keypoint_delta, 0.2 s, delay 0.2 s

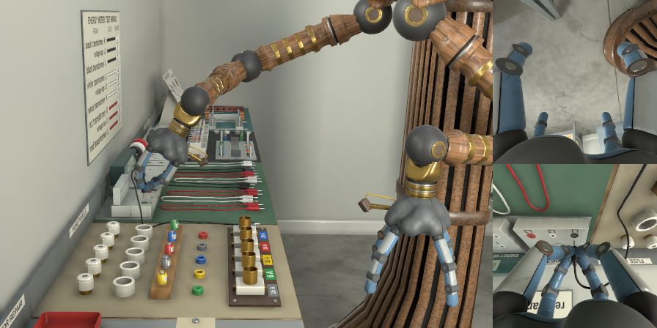R -277 482 1576, -50 86 -4, -57 -37 -73, 9, tips 0 -14 175, 12 1 175, 2 15 176, -15 -3 176. L 363 525 1112, 0 100 0, -47 0 88, 195, tips 0 110 179, 110 0 179, 0 -110 179, -110 0 179. Base. Camera 576, 1 25 97, 100 -3 0

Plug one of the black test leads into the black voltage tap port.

R499510500498499493508506505t500513492i480500487m498478486r523503485 L500500500 B500500500
